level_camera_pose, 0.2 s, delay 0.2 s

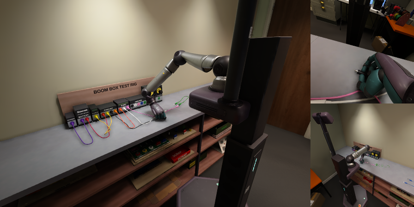R 46 520 954, 31 94 14, 42 0 -91, 0, tips 18 35 105, 19 56 107, 7 44 65, -9 41 58, -21 40 53. Base. Camera 515, -1 38 92, 100 3 0
R512630489531594514542500409000t500500500i500500500m500500500r500500500l500500500 B500500500

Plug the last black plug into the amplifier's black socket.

R512624484530594518550501414000t503525484i505478484m500501498r499502498l500501499
